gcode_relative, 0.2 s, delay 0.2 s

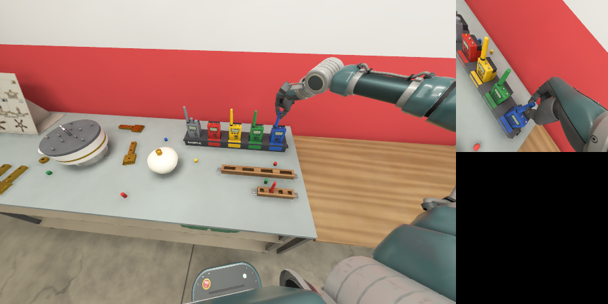R 604 -308 998, 0 0 -100, 99 17 0, 0, tips 15 37 124, 16 58 125, 7 45 63, -10 42 56, -22 42 51. Base. Head -9 50. Camera 128 -17 1379, 63 -10 -77, -16 -99 0

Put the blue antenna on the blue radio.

G91 G1 X0.0 Y-0.5 Z0.0 A0.0 B0.2 C-21.1 S0.4
